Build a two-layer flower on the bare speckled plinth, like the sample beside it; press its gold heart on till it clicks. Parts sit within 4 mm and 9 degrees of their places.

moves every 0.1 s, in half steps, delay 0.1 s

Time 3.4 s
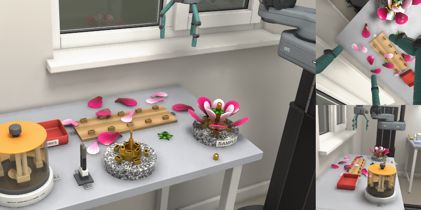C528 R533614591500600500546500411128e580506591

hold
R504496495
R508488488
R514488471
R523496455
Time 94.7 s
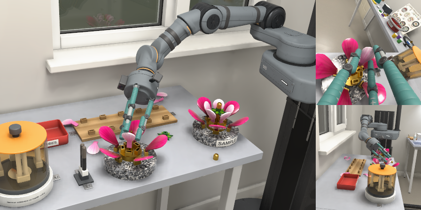C528 R491654494482542411473411463038e549593584

hold
hold
hold
R500506498500496500500
R500508498502494498500
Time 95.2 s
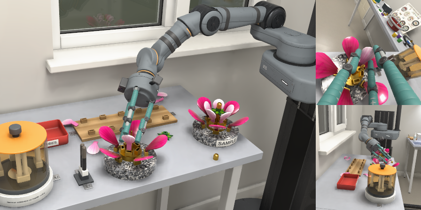C528 R491655494482542411473411463038e549594584

R500508498
R500506498
R502506500
R500506500
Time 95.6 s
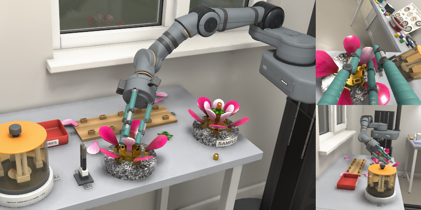C528 R491657494484543411473412462038e547595583

hold
hold
hold
R500506500
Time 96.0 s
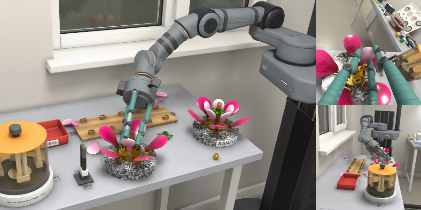C528 R491657494484543411473412462038e547595583

R500512502500500498500
R500512502
R500508500500500498510
hold
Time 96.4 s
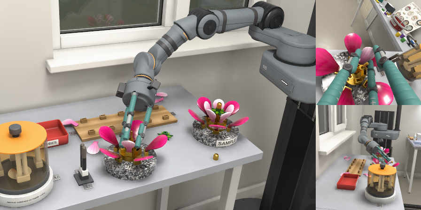C528 R491659494485543411472412462039e547597583

hold
hold
R500498504
R503488520
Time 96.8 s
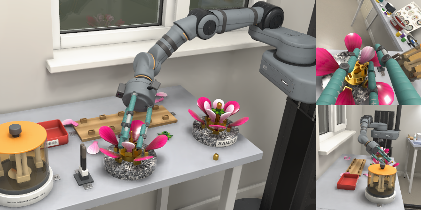C528 R491659494485544411472412462048e547597583

R507476541502500502479
R516464565507498509500
R525460580517496515500
R528468584525496522500
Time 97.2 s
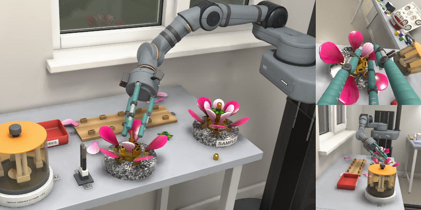C528 R495651509482549415480414454029e553587591

R529482580528494524500
R527492580530492524500
R525496578530492524500
R525500576531490522500
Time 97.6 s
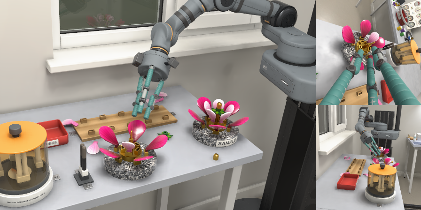C528 R501650526474563426497423436027e564573598

R525502574531490520500
R523504572533490520500e535444516
R523506574533488520500e529442516
R523506572533488518500e521446511
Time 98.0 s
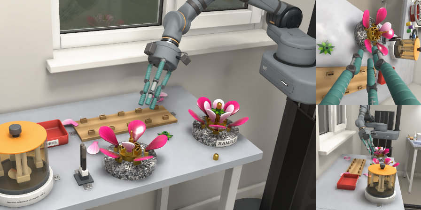C528 R506650542469574440513441420027e572562603

R521508574535488518500e523448510
R523512574535486516500
R523512572535486514500
R521512574535486514500
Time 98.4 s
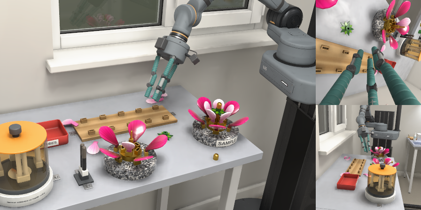C528 R510652556465582454526462411027e578553605

R521514574535486512500
R523516574535486510500
R523520574535486510500
R521522574538484509500
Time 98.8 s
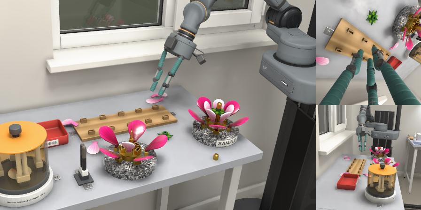C528 R516655574460588474539491408027e582547607

R521522574538484507500
R519524571536484506500
R521528576536484504500
R523532578538484503500
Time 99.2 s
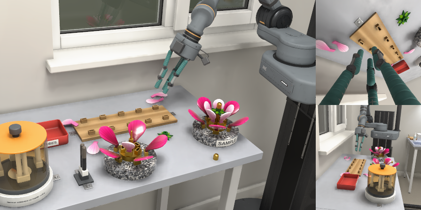C528 R521660589458591492550515415027e577541605

R521538578538486503500
R517544573534486502500e465522486
R514546565530488500500e474534492
R509540547520494499500e474536492
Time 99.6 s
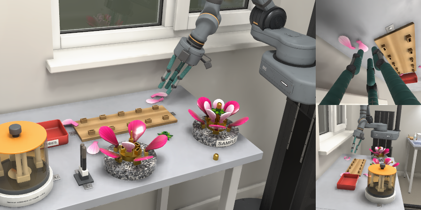C528 R524669604458590508558534426027e570544603

R500532524510498499500
R497518510
R500506504
hold
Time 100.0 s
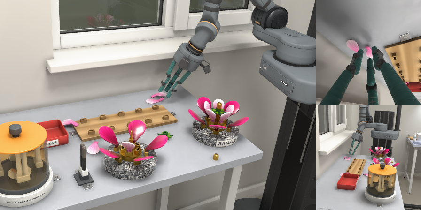C528 R524672606458590511558536427027e567548602

hold
R492516501
R484530503498500502500
R484532503
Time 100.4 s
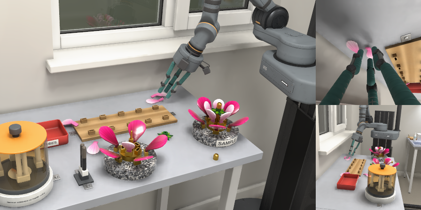C528 R522675606458590510558536427027e565551602

R490524503500500500500
R494516502
R494510500
hold
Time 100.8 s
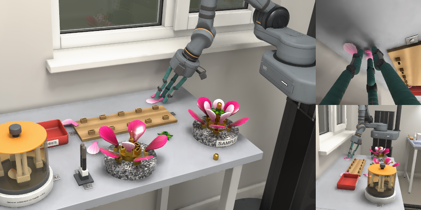C528 R520679607458590510558536427027e562555602

hold
hold
R498500500500500500473
hold
hold
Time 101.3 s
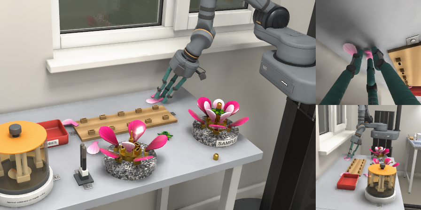C528 R520679607458590510558536427026e562555602

hold
hold
hold
hold
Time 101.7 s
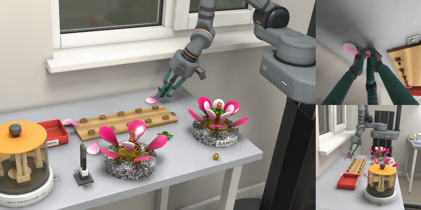C528 R520679607458590510558536427017e562555602

hold
R500498500
R500490500
R500484500
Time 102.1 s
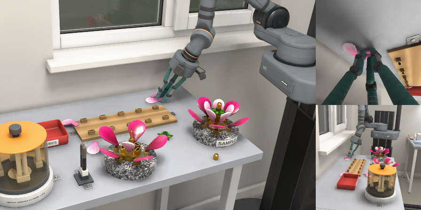C528 R520679607458590510558536427017e562554602

R502480500
R500478500
R500476500
R500480500
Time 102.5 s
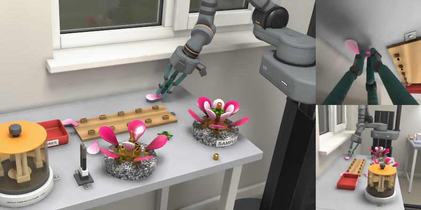C528 R520674607458590510558536427017e564550603

hold
hold
hold
R501478492496502500500
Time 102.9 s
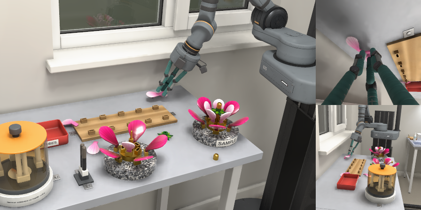C528 R520672607458590510558536427017e565549603

R499456482492504497500
R500448466485508491500
R501452454475512486500
R501460448471512486500
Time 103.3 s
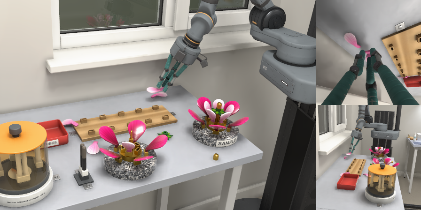C528 R520664601462592504556526421017e569539605

R502466446469514484500
R501472448471514482500
R499476448471514482500
R499482450471514480500
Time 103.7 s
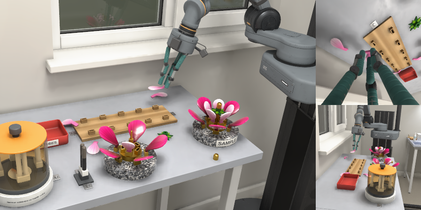C528 R521656589474595484547498412017e569535605

R503484452471514480500
R503484452473516478500
R501486450474514476500
R501488450476514476500
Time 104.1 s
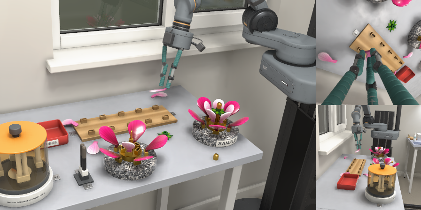C528 R521653579486594469536476410017e565536605

R501490452476514476500
R503492454476514474500
R503494452476514474500
R503494452478512472500
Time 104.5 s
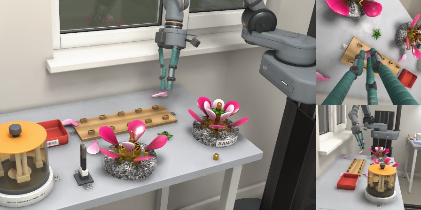C528 R522651569499589454520455413017e558540605

R503494452480512473500
R503498454480512473500
R503498454480512471500
R501500452480510469500
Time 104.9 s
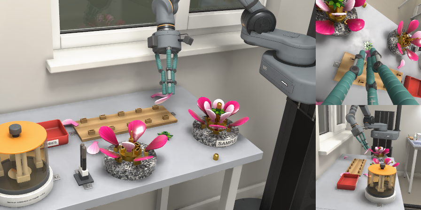C528 R523650557514578439499438421017e549547604

R501502452482510469500
R503502452484510469500
R503502454484510469500
R503504454484508469500
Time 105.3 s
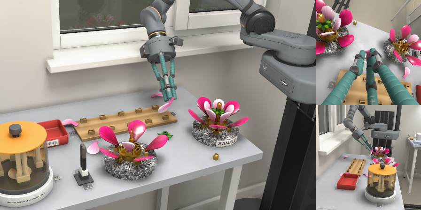C528 R523650548525566430480432429017e540557601

R503508454484506467500
R503510454486506467500
R501510454488506467500
R503512452488504465500
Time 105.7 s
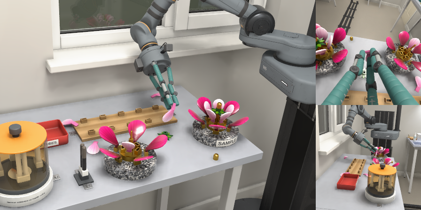C528 R523652538537550422460433438017e531571597

R503514452488502465500
R503518452488502465500
R501522452488502467500
R501530450488500465500
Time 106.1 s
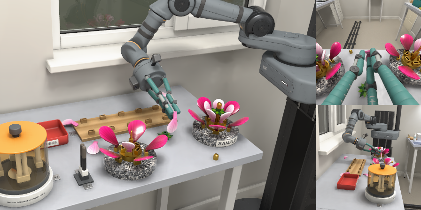C528 R524656526548529418440442444017e525589590

R501538452490500467500
R503546458494500474500
R500546468497500484500
R499538482499502492500
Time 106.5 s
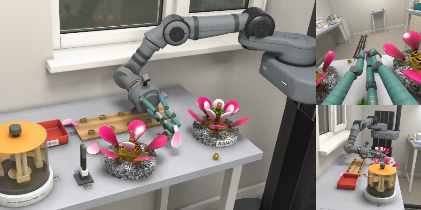C528 R524665517554514417431452446017e525612583

R500530494
R500516500
hold
hold
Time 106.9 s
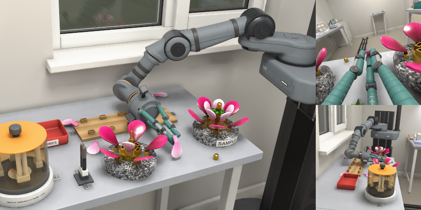C528 R524669516553514416429453447017e526617583

R498506500
R498510500
R500510500
R500506500500500500519
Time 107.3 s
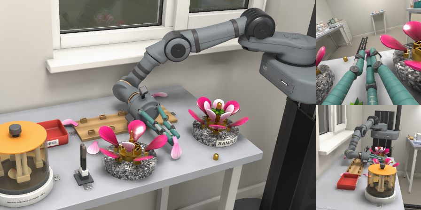C528 R524670516553514417429453447017e527619583

R500504500
hold
hold
hold
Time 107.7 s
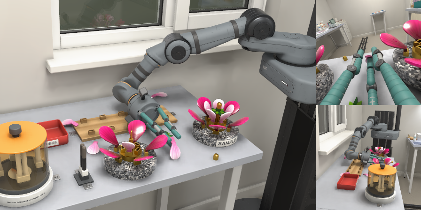C528 R524671516553514417429453447036e527620583

hold
R500500500502500502500
R498502502511500509500
R498502504523500514500
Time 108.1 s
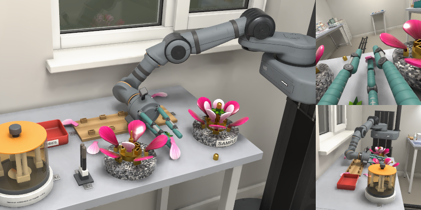C528 R524671517553518417431453445036e526616582

R498502504529500518500
R496504504529500520500
R496506506529498518500
R496506506531498518500
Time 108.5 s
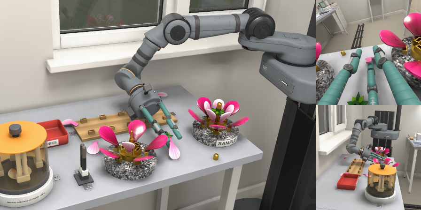C528 R523672518549542423437457436036e524596580

R496506506531500520500
R498506504529500520500
R498508504529500518500
R498508504529500518500
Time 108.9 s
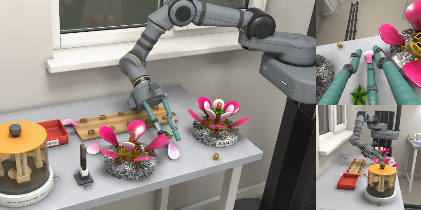C528 R523673519542561433442462428036e528580575

R498508502531498518500
R498508502531498520500
R500508500529500520500
R500508502527500518500
